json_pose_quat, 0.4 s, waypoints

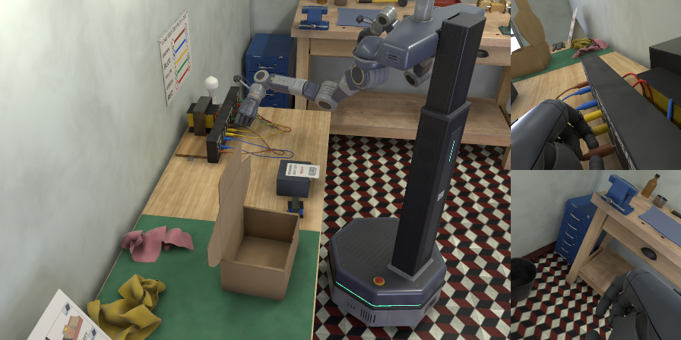R 450 -301 194, 13 17 -98, 78 -62 -1, 9, tips 18 30 107, 18 64 108, 6 43 74, -10 40 66, -22 40 59. L 577 380 32, 20 44 -88, 58 -77 -26, 0, tips 17 -36 106, 19 -56 108, 7 -45 65, -10 -42 58, -22 -41 53. Base. Camera -757 1614 1089, 58 -58 -57, -72 -70 -1
{"right": {"position": [0.450, -0.301, 0.194], "rotation": [0.050, -0.895, -0.432, -0.096], "gripper": 0.009, "thumb": [0.018, 0.030, 0.107], "index": [0.018, 0.064, 0.108], "middle": [0.006, 0.043, 0.074], "ring": [-0.010, 0.040, 0.066], "little": [-0.022, 0.040, 0.059]}, "left": {"position": [0.577, 0.380, 0.032], "rotation": [0.187, -0.927, -0.280, -0.163], "gripper": 0.000, "thumb": [0.017, -0.036, 0.106], "index": [0.019, -0.056, 0.108], "middle": [0.007, -0.045, 0.065], "ring": [-0.010, -0.042, 0.058], "little": [-0.022, -0.041, 0.053]}, "base": [0.000, 0.000, 0.000]}

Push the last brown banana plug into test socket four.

{"right": {"position": [0.450, -0.302, 0.194], "thumb": [0.017, 0.030, 0.107], "index": [0.017, 0.064, 0.108], "little": [-0.021, 0.040, 0.059]}, "left": {"position": [0.594, 0.386, 0.033], "rotation": [0.187, -0.928, -0.278, -0.165], "thumb": [0.022, -0.058, 0.091], "index": [0.024, -0.035, 0.092], "middle": [0.007, -0.045, 0.064], "ring": [-0.011, -0.043, 0.056], "little": [-0.022, -0.042, 0.051]}}
